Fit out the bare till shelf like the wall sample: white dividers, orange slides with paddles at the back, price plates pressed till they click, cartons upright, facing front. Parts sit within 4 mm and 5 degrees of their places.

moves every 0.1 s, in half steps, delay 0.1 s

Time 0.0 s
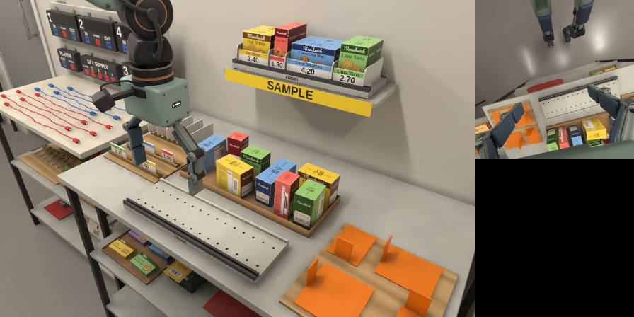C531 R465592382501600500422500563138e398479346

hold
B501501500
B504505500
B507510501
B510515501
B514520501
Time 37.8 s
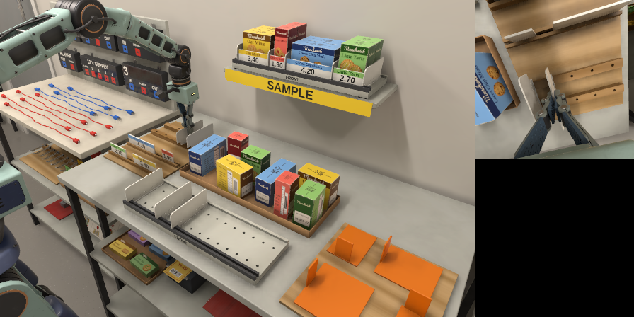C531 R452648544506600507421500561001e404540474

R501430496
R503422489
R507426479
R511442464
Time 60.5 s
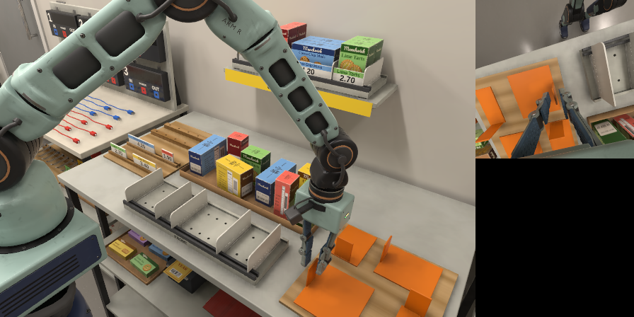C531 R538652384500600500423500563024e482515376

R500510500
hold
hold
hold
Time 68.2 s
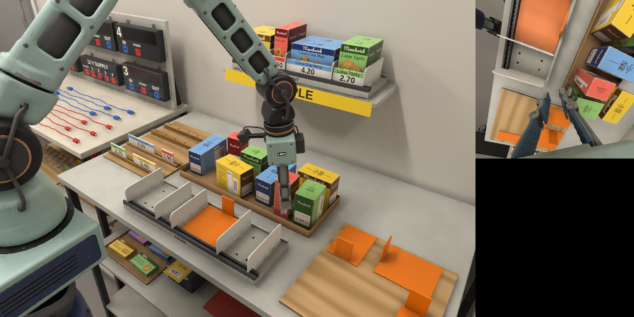C531 R532634417515599502494499600024e464503396

R615500445503448487500
R615498445504446486500
R612500448507448488500
R612500446507450488500
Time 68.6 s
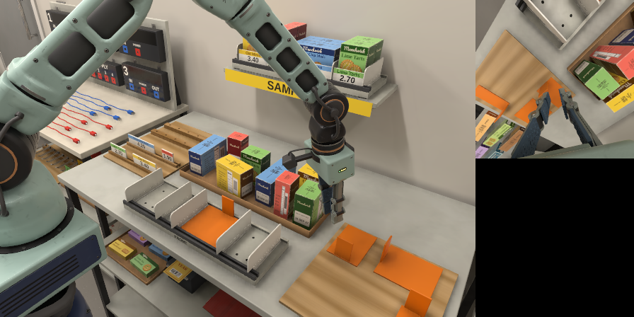C531 R561634403522597513451499587024e479512378

R596504457507458490500
R576510468506466490500
R554522485504472493500
R537534498505478495500
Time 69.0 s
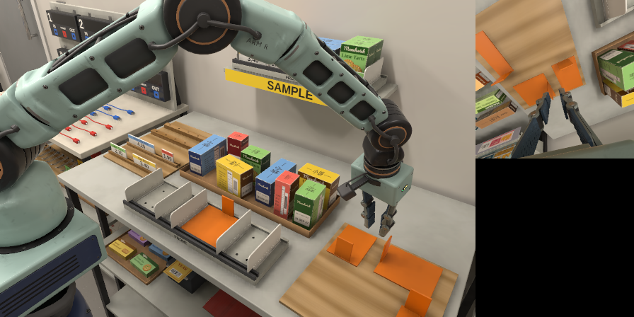C531 R577635396522595522431500572024e489525365

R522532504503486495500
R512522505501492498500
R505512503501496498500
R501508502
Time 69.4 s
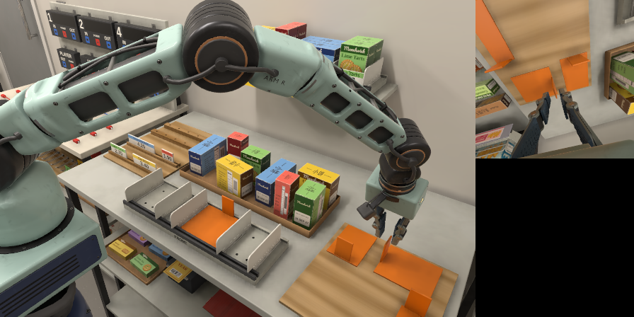C531 R582642397522594526424500565024e492532363

R501504502
R499500502500498500500
hold
R500500500
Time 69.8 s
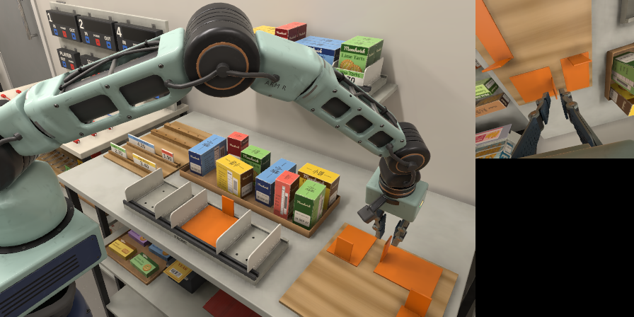C531 R582642397522594526423500564024e492532363

hold
R505512505
R510528512
R513540515
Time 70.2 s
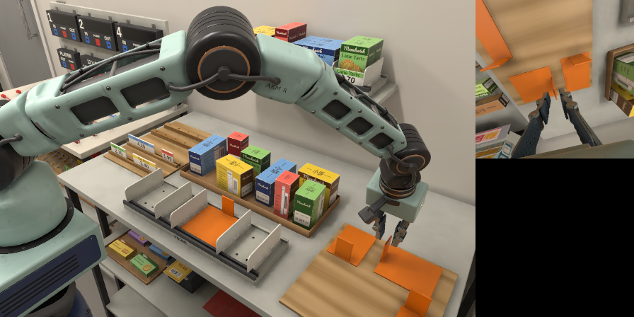C531 R583645398522594526423500564024e493535364

R512544513
R509536510
R506524507499500498476
R503510503
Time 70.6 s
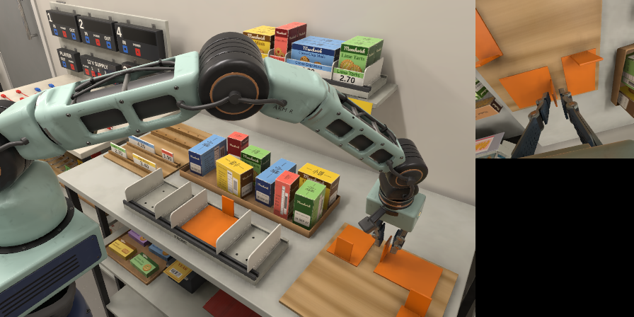C531 R585653401522594526423500564023e496542366

R500504500
hold
hold
hold
